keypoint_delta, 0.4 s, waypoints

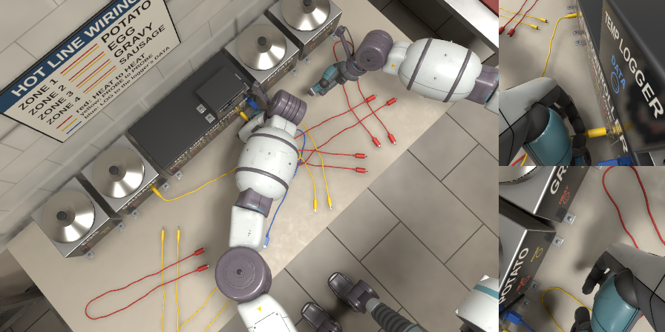R 171 1171 434, -74 45 -49, 28 88 38, 12, tips 24 35 133, 26 81 135, 9 54 93. L -17 1224 359, -6 88 47, 59 -35 73, 0, tips 25 -47 132, 29 -66 134, 9 -54 91. Base. Camera 1260, -2 98 17, 100 2 0

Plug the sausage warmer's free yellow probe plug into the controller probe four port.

R500500500499496498501504502t500500500i500500500m500500499 L491496509t502483492i502514492m500500494 B500500500
